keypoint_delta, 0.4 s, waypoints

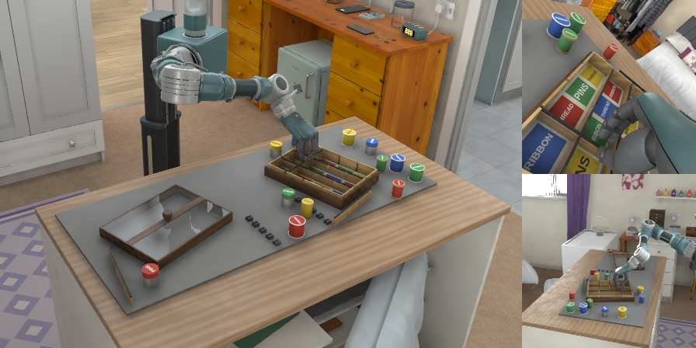R 171 903 1601, 7 100 -5, 79 -9 -61, 8, tips 14 35 124, 23 58 125, 6 58 126, -10 42 57, -22 42 51. Base. Camera 1913, 2 52 85, 100 -4 0

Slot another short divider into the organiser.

R454473445495501508494501489t500497500i500503500m500504500r500498506l500498505 B500500500
